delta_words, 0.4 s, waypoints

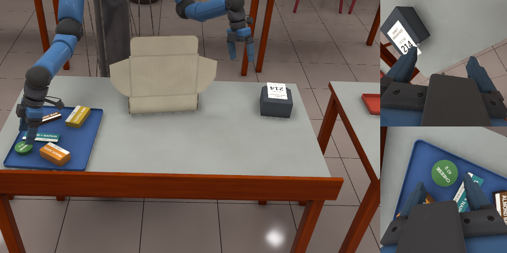R -516 971 1116, -30 94 -18, -52 0 85, 71. L 259 874 1543, 22 94 -26, -61 34 72, 94. Base. Camera 1045, 3 63 78, 100 -5 0

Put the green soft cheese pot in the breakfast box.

R left 15 down 51 near 7 tipaway 0 close 5 L right 0 B500500500
